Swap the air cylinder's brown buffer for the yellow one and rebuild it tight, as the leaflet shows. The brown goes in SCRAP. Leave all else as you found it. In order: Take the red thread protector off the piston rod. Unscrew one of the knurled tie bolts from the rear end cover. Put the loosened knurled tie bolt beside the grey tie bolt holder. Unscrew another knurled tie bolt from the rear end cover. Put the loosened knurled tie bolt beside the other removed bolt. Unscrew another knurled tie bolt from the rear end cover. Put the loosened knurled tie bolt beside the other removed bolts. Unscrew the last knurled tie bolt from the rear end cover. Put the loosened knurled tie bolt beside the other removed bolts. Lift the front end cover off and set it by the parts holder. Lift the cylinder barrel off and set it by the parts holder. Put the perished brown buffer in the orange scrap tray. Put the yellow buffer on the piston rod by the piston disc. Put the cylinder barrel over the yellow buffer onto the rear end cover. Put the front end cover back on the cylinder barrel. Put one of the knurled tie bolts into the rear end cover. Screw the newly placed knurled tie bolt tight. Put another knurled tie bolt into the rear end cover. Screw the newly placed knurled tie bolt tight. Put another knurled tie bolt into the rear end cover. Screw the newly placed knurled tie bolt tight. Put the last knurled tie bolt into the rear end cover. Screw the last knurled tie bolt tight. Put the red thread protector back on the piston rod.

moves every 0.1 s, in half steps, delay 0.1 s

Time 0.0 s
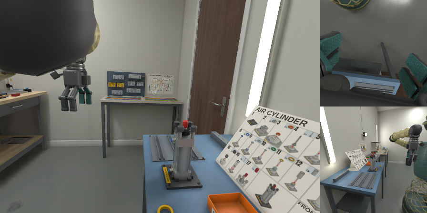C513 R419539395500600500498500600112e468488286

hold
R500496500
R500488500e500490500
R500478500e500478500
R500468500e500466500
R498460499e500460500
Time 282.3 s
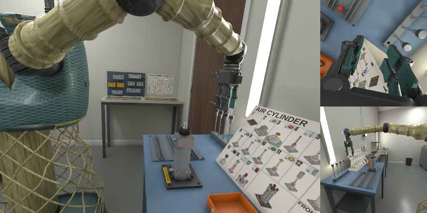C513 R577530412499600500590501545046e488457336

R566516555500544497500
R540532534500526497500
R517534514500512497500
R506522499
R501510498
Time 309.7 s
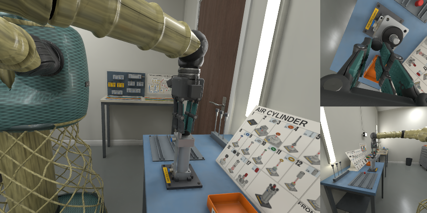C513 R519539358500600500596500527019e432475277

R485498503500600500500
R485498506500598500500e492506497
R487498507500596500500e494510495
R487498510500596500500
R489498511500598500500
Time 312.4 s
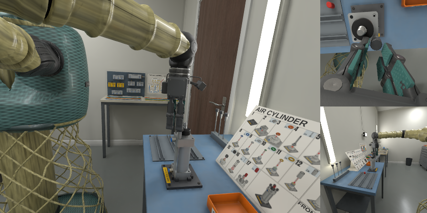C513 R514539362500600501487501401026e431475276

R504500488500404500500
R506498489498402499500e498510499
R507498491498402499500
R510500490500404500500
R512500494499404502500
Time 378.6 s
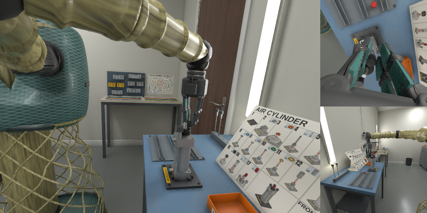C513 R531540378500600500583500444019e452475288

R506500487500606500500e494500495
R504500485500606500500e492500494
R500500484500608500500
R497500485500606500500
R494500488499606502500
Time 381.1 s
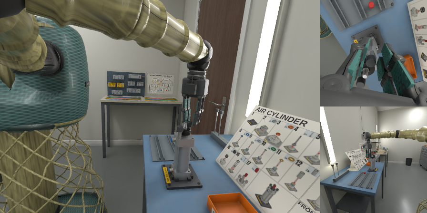C513 R530540379500600500589500455026e452475289

R484498500500394500500e492504494
R484498498500396500500e491506493
R485500496500398500500e489508491
R487500494500400500500e489506491
R489500491500404500500e487508490
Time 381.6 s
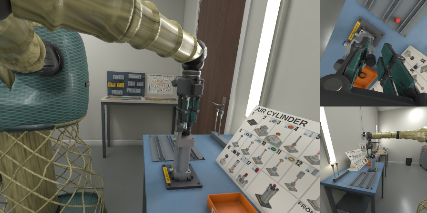C513 R526540379500600500586500550026e450477287

R492498494500430500500
R495498496499464502486
R497498500499486502500
hold
hold
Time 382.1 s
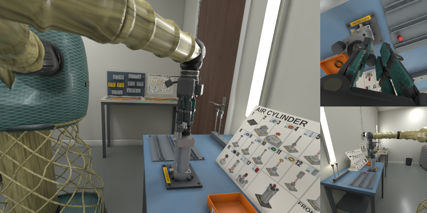C513 R524540377500600500549500587020e448478285

R500500503500504500500
R502500507500538500490
R507500511500580500500
R511500511500598500500
R513500510500602500500e513496510
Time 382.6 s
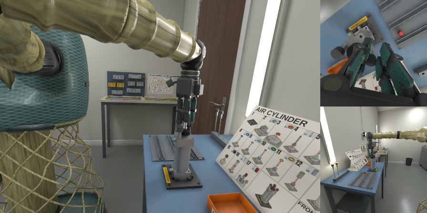C513 R525540378500600500571500570019e449477286

R514500508500602500500e511498509
R515500504501604498500e508500506
R514500501501604498500e505496504
R515500497498606499500e506494505
R513500493498610499500e503498502
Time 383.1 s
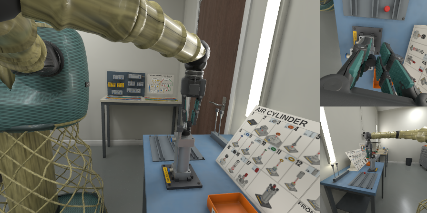C513 R529540379500600500598500483020e452476288

R511500489498610499500e498500499
R510500487500610500500e498500499
R509500489500608500500
R507500488500608500500
R503498487498608499500
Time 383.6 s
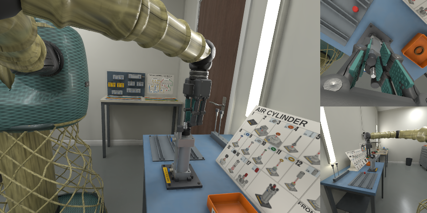C513 R532540376499600500537500407020e452475288

R500498484498610499500
R494498485498608499500e486506489
R491498488498604499500
R491500493499580502500
R494500498499544502510
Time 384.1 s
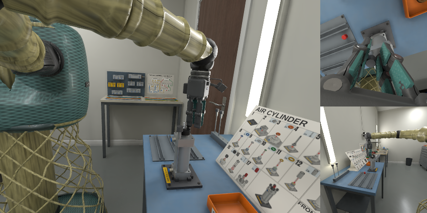C513 R532540372500600500443500418020e449475286

R497498500500520500506
R499498502500508500500
hold
hold
hold
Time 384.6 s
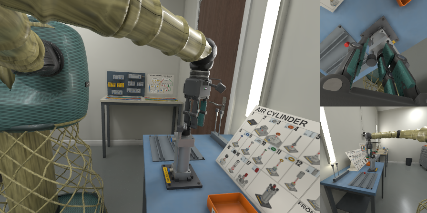C513 R531540372500600500427500432030e448475286

hold
R495500506500480500500
R490500515500452500500
R488498519500440500500
R486498514500440500500
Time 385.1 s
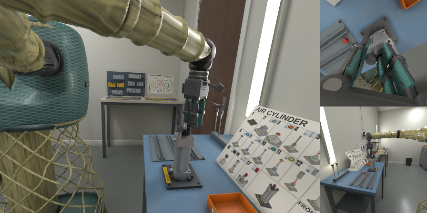C513 R530540373500600500440500420026e449475286

R488500509500456500500
R493500502500478500483
hold
hold
R499498502500500500500
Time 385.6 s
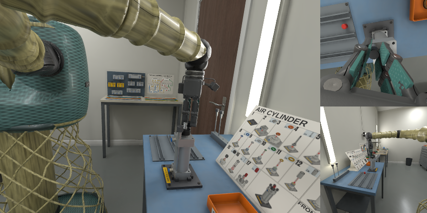C513 R528540375500600500469500405017e448475286

hold
hold
R499498502500534500500e502504501
R499498502500570500500
R499498502500584500500
R499498502500582500500
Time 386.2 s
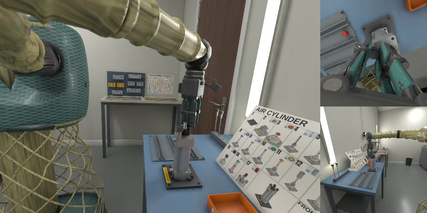C513 R528540375500600500441500420017e448475286

R499498502500558500500
R499498502500532500500e503502502
R499498502500516500500
hold
hold
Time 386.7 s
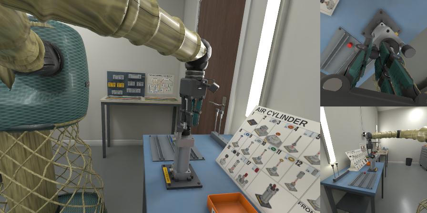C513 R528540375500600500415500447017e448474286

R499498502500500500510
R499498502500500500509
hold
hold
R499496502
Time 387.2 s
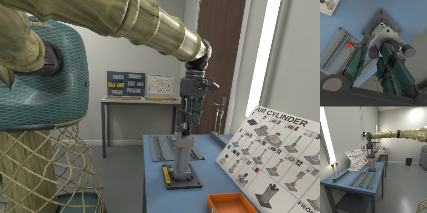C513 R528540375500600500415500447026e448474286

R499478502
R502458504500498500500
R517444521500478500500
R535446543498454499503
R554468568497432500500e566480555
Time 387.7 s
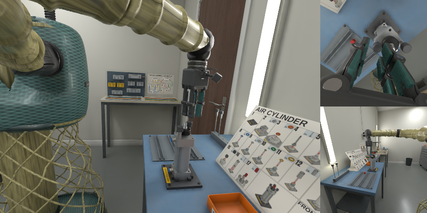C513 R532529379500600500426501433029e452470290

R565494582499418502500
R570506586500410500500
R570504586501410498503
R569504587501410498500e574498581
R569506587501408498500e569508580
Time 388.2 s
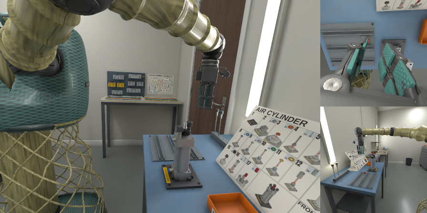C513 R549529399499600500490500400032e470467306

R572506587501408498500e567506586
R571506584501408498504e562508587
R568506584501410498500e559508593
R568506584501410498500e554512593
R570506586501408498500e552514599
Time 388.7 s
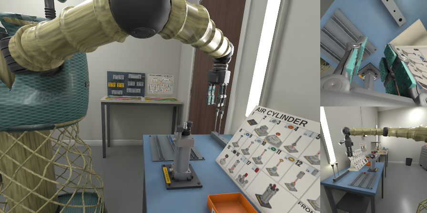C513 R568530422499600500570501429036e488468330

R570506586500410497503e546518600
R570506586501410496500
R565508579502416497500
R545520556501440498500
R526534531500466497500
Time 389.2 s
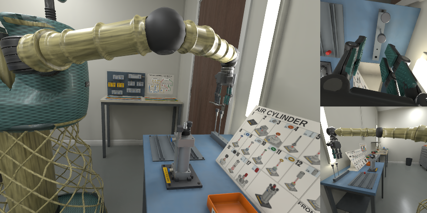C513 R587532444499600500600501502039e500473359

R513530510500486497500
R504516501
R499506502
R497504500
hold
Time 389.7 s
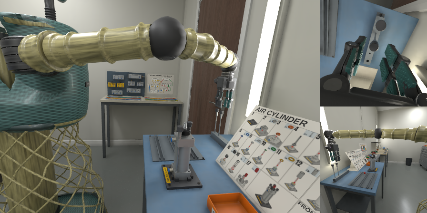C513 R589537447500600500599500512039e502476365

R500500500
hold
hold
R500512503500498500494
R499524504500498500493
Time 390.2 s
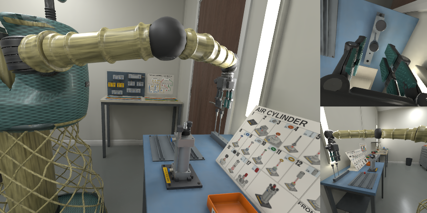C513 R589538447500600500599500512039e502476365

R500530503
R499528502
R499520502
R499512502
hold
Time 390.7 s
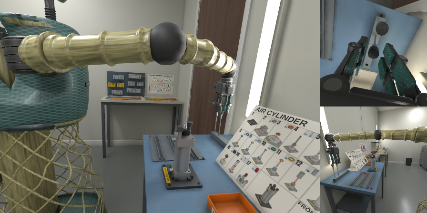C513 R589545447500600500599500513032e503480365

hold
R500498500500500500477
hold
hold
hold
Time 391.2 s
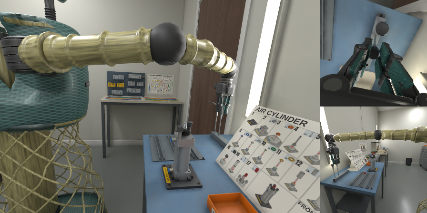C513 R589545447500600500599500513017e503480365

R500498500
R504488501
R510474500
R509450502
R497436500
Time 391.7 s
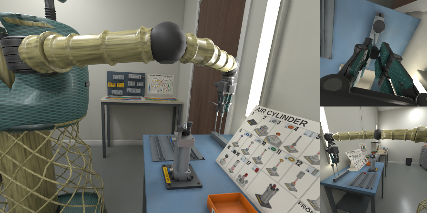C513 R591541447499600500599501513017e503479366

R470440496
R448458492
R448476492
R461492495
R480498500
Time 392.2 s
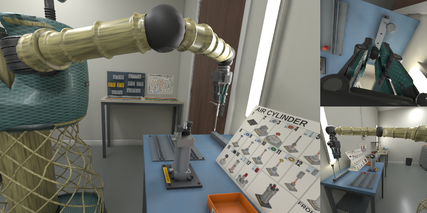C513 R581530446501600500599499513017e500471359

R493498499
hold
R499498502
hold
hold
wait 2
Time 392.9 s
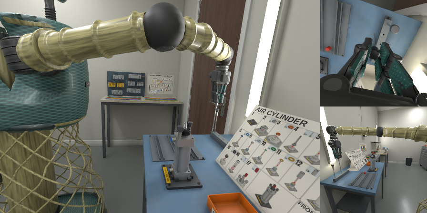C513 R580530446500600500599500513017e499471357

R491490485500504500500
R481478470500506500500
R468464450500508500500e477490441
R459454432500510500500
R455450424500510500500
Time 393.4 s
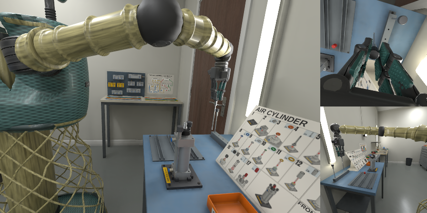C513 R575524438500600500600500508017e497469350

R453448424500512503500
R451448423500512503500
R452448422499512502500
R452446422499512502500
R452446422499512502500
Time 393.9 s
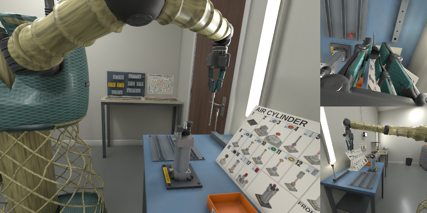C513 R562511416500600500600500497017e485463328

R454446423499512502500
R454446423499512502500e451494439
R452448422498512503500
R451448420498512503500
R451448420499512502500
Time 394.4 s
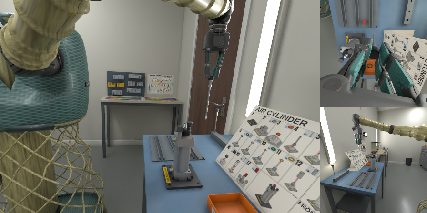C513 R549497395500600500599500486017e471460310

R451450420499512502500
R449462416499508502500
R448476414499506502500
R449492416
R453506424e443530450
